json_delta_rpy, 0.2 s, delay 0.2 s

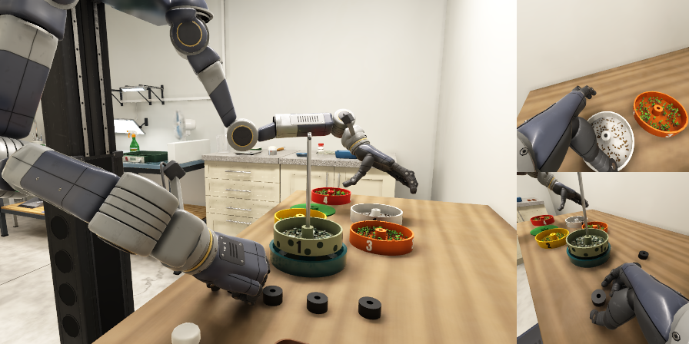R 395 -152 15, -31 50 -81, 85 53 0, 32, tips 15 15 124, 15 80 125, 6 43 73, -10 39 63, -22 39 56. L 586 299 81, 0 -47 -88, -100 0 0, 96, tips 15 36 106, 21 -130 107, 4 -131 108, -12 -131 104, -31 -125 83. Base. Camera 605 -563 268, -38 91 -16, 92 38 -1

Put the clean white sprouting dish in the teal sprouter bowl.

{"right": {"position": {"x": 4.3, "y": 1.5, "z": 24.3}, "rotation": {"roll": -0.5, "pitch": -0.2, "yaw": -1.8}, "grip": 0.09, "thumb": {"thumb_x": -0.1, "thumb_y": -3.2, "thumb_z": 0.1}, "index": {"index_x": -0.5, "index_y": 0.5, "index_z": 0.5}, "middle": {"middle_x": 0.0, "middle_y": 0.0, "middle_z": 1.1}, "ring": {"ring_x": 0.0, "ring_y": -0.2, "ring_z": 0.6}, "little": {"little_x": -0.2, "little_y": 0.0, "little_z": 1.0}}}
